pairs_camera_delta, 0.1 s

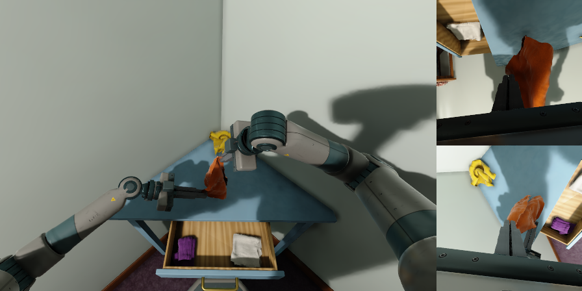R 20 42 623, -32 28 90, 5 96 -28, 2. L -56 187 716, 92 17 35, -12 -74 66, 2. Base. Head 0 49. Camera 1596, 0 -66 -75

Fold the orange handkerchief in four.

R: position x=+0 y=+0 z=+0 grip=-2 | L: position x=-2 y=-2 z=-1 rotation rx=+0.2 ry=-0.4 rz=+0.3 grip=+1 | base forward=+0 left=+0 turn_left=+0.0
